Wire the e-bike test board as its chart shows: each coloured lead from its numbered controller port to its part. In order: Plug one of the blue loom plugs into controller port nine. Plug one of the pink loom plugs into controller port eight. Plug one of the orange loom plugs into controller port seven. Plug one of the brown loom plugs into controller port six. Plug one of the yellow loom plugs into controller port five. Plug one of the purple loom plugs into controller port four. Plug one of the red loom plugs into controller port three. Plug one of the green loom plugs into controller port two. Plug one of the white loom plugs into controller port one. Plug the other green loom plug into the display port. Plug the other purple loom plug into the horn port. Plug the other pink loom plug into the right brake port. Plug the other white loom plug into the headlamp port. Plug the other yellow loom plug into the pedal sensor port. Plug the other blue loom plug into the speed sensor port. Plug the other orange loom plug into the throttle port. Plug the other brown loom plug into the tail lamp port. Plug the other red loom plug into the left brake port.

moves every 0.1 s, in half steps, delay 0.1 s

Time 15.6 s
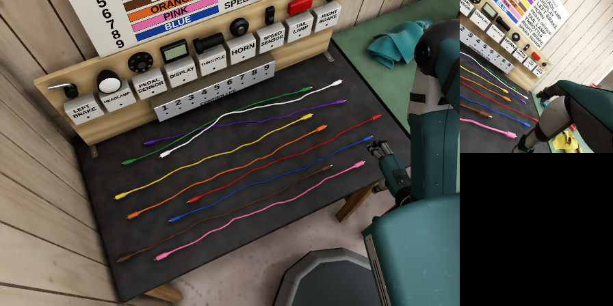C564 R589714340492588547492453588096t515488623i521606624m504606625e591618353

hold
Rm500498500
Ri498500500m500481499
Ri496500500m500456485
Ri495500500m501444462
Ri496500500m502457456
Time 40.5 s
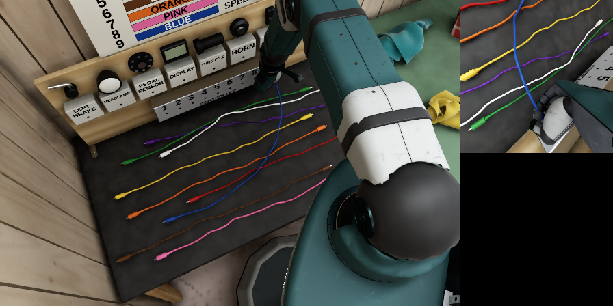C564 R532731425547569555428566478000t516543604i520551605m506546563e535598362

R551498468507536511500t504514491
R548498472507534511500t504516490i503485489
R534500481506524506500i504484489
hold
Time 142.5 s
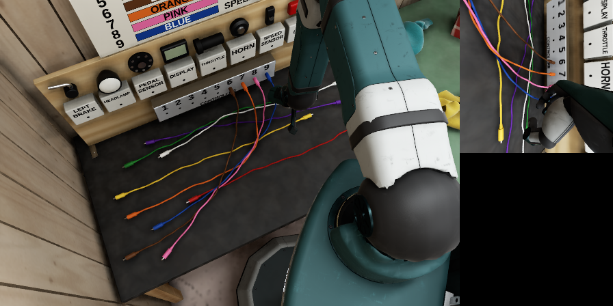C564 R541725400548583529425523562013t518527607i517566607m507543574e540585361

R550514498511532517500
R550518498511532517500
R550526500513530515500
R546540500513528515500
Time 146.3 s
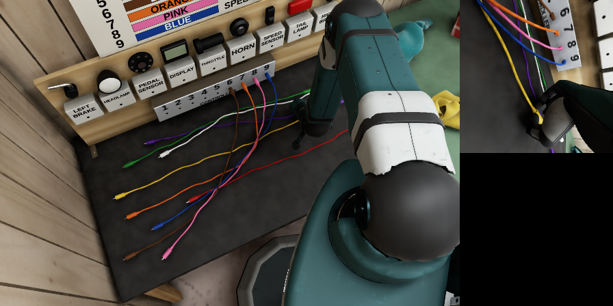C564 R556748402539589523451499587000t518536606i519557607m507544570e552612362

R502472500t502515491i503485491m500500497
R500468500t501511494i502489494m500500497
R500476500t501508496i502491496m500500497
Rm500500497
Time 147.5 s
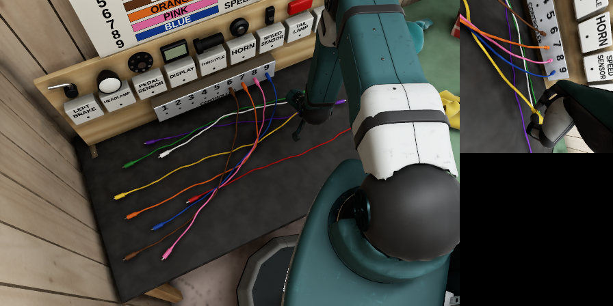C564 R551733402542588523442507581000t517535606i519557608m507545563e548595363

R448456498489468485500t502513493i502487492
R446470498489468485500t502515491i501485490
R446478498487468485500t503511494i498489493m500501499
R446484498487468485500t503508496i500491495
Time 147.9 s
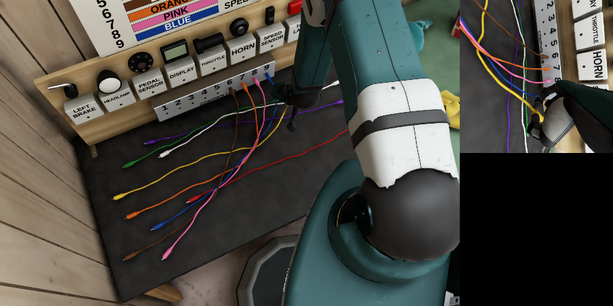C564 R542724402546585525428519567000t517536606i522557608m507545563e540583361

R446488498489468485500
R446492498489468485500
R448496496489468485500
R446498496491468487500
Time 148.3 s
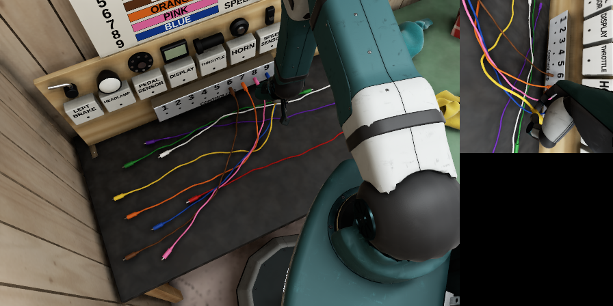C564 R529720401549582530417534544001t518535606i519557608m507546562e533579359

R446500496491468487500
R446502496491468487500
R446502498489466487500
R446504498489466487500t502510495
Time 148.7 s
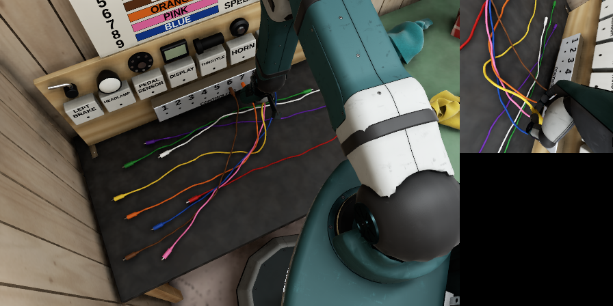C564 R519720401549579536413544522001t518535606i518557608m507546562e525579357

R446504496491466487500t502509495i502492495
R448504496491468487500t502511494i502490494
R448504496491468487500t502513493i503488493
R446508496491466489500t502514492i503486491
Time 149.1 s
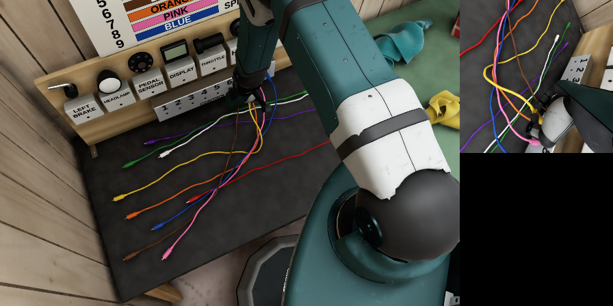C564 R508721401547577543415553497001t518535606i519557608m507546562e518581355

R446512498491466489500t502516490i503485490
R445520506491468489500t502518489i504483489
R447530516493472491500t502519488i504483488
R456536527494482494500
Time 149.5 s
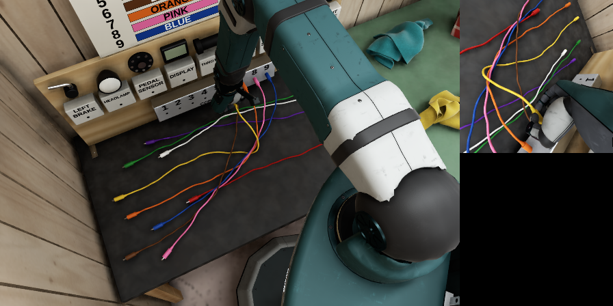C564 R497723401543576549424559474000t518536606i519557608m507546562e512586353

R469538532498492498500
R480532528500496500500
R486524521
R493512511
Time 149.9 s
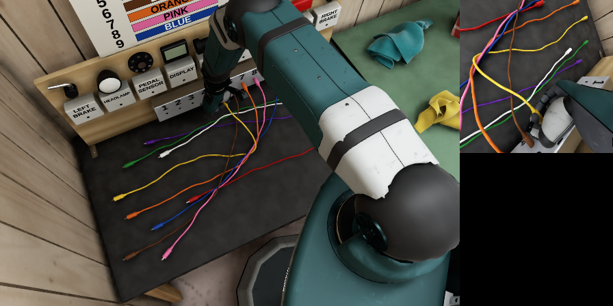C564 R490731407541576550428561466000t518536606i519557608m507546562e509597353

Rt502517490i504484489
Rt502513493i503487492
R500500500t501509496i502491495m500500499
Rt501508496i502492495
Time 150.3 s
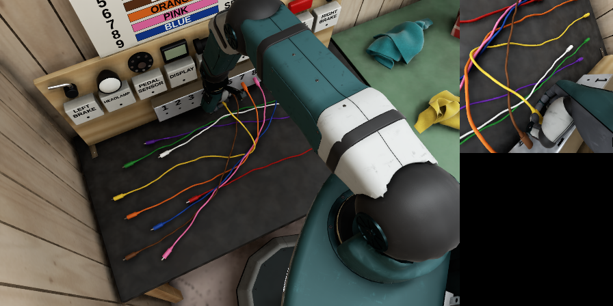C564 R489732409540576551429561466000t518536606i518557608m507546562e509600353

R498500504498498498500m500499500
R497498508496496498500m500500501
R495498512498496498500
R495502510
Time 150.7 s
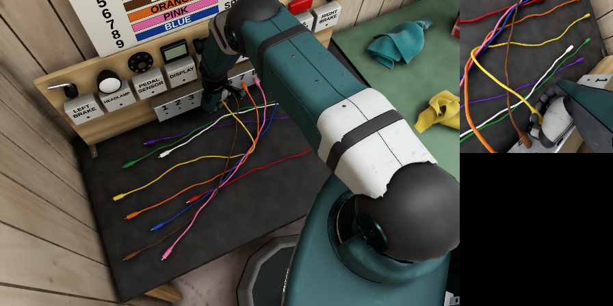C564 R489732410540576550430561464000t518535606i519557608m507545562e509601353

R495506508
R498510506
R498508506
R498506504
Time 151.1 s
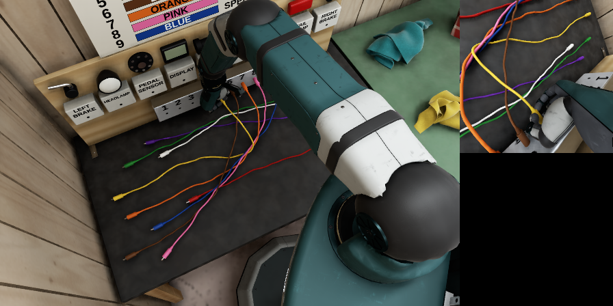C564 R488733411540576551430561463001t518535606i519557608m507545562e509604353

R496504504
R496500506
R496496506500502500500t500511495i501490495
R496492506502504502500t500513493i501488493
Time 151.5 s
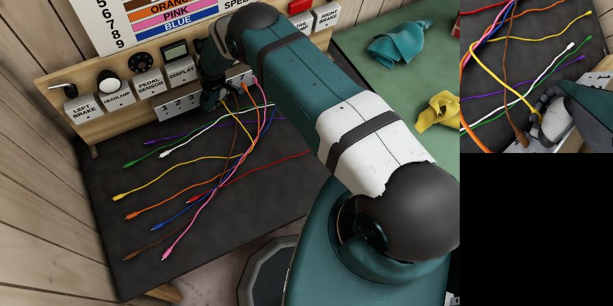C564 R487734412540576551430561463001t519535606i519557607m507545562e509605353

R496492506t500514492i502487492
Rt501516490i502485490
R498498504t501518489i499484489
Rt502519488i502483488
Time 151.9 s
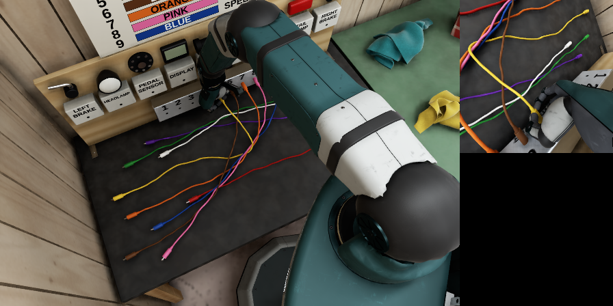C564 R487733412541576550429561465000t519536606i520556608m507545562e509604353

Rt502519489
R495496508
R493494509
R493494513
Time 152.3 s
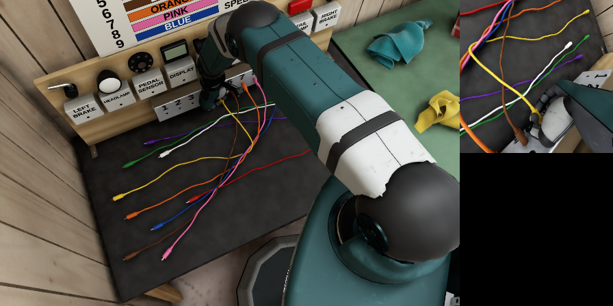C564 R487733412541576550429561464000t519536606i519557608m507545562e509604353

R493494517
R490494519
R490494521
R490494521
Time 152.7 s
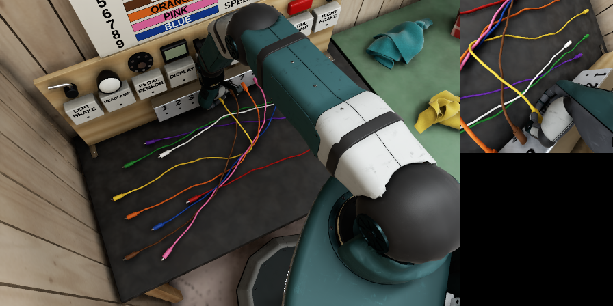C564 R487733413541576550429561464000t520536606i519557608m507545562e509605353

hold
hold
R495496510
R496498506
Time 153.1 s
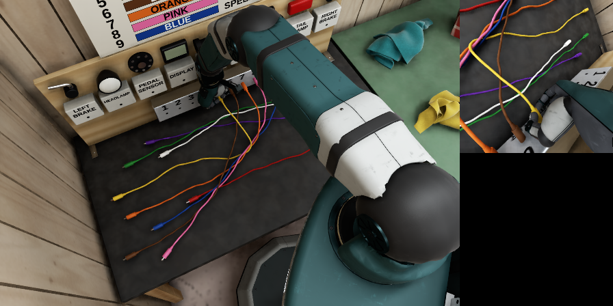C564 R486733414541576550429561464000t520536606i519557608m507545562e509606352

hold
Rt499514492i502486491
Rt500505498i501495498
Rt500499500i500501500
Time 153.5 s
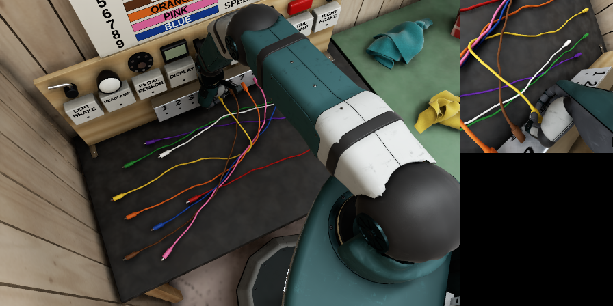C564 R486733414541576550429561464000t520536606i520557608m507545562e509606353

R498498506t500496501i499503500
Rt500495501i499505500
Rt498492501i498509500m500499505
Rt497493501i498508500m500498507
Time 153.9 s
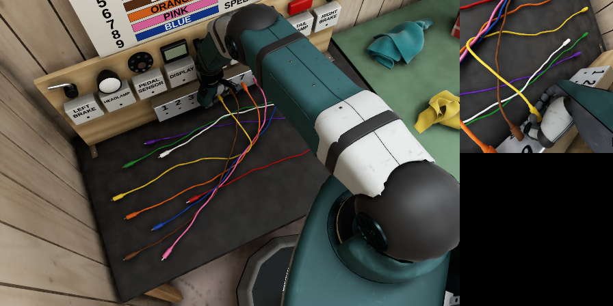C564 R486733415540576551429561465006t520532607i519561608m507545563e509606352

Rt498497500i499504500m500499508
Rt499500499m500499507
Rt499501499
R498496498
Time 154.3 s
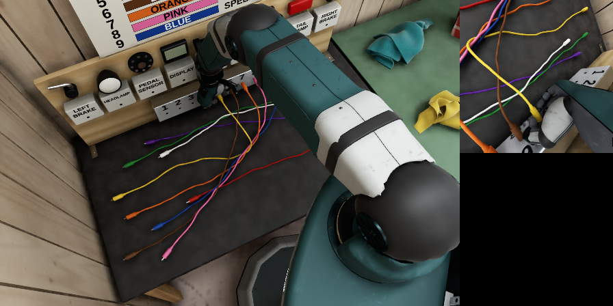C564 R486733415541576550429561465012t518528607i518566608m507543572e509606352

R495482482500498500500m500500502
R497466464
R509450443500498500500
R527444434502502502500
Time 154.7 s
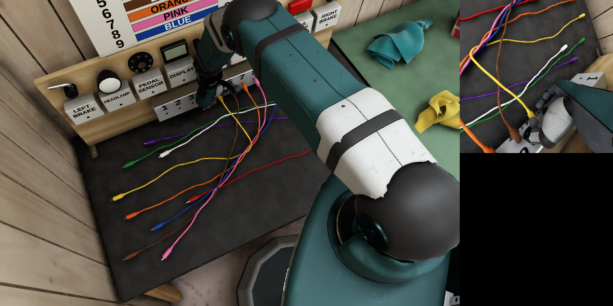C564 R485728410540576551429561464012t517528606i518566608m507543574e508600352

R552456450504516504500
R572474474505528508500
R577490494507536511500
R576498506507538511500
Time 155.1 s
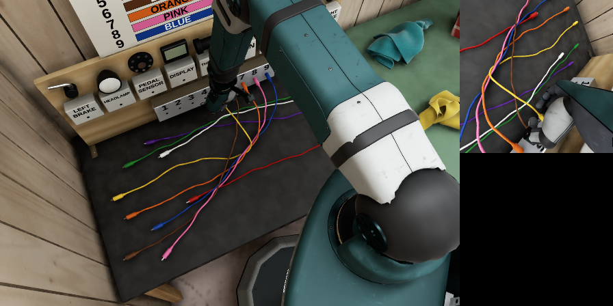C564 R497720401543576549423559476012t517528606i518566608m507543574e511583352

R573502510507536511500
R571502512507536511500
R573502512507536511500
R573502512507536511500
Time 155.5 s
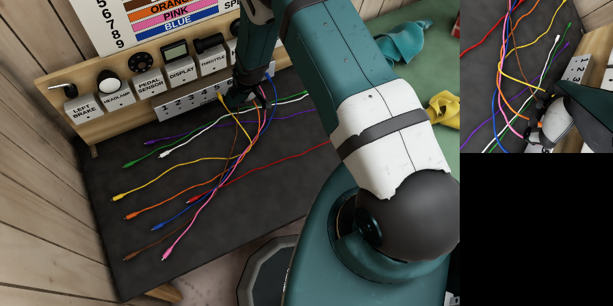C564 R511720402549578540415553501012t517528606i518566608m507543574e519581355

R571502512509536511500
R571502510509536511500
R573504510509536511500
R573506510509536511500
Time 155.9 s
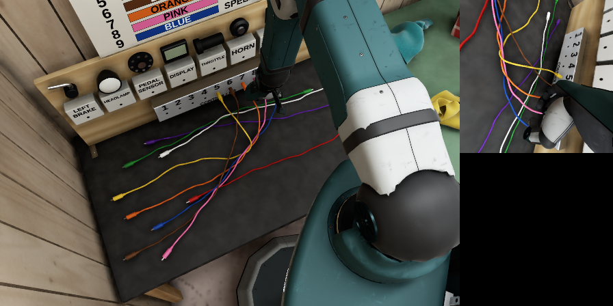C564 R526721404552580532415545527012t517528606i518566608m507543574e529580358

R573508512509536511500
R571508510509534511500
R573508510511534511500
R573508510511536511500
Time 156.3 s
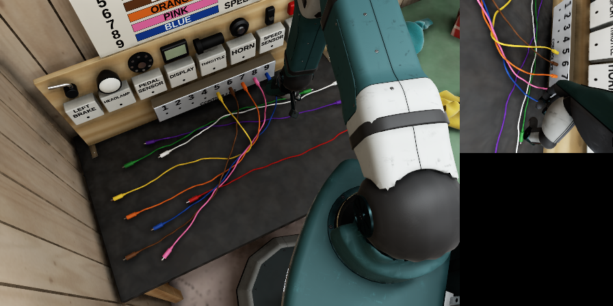C564 R541723405552582524421535550012t517528606i518566608m507543574e539582361

R573508510511536513500
R573508510511536511500
R575510510513534511500
R575510510513534511500
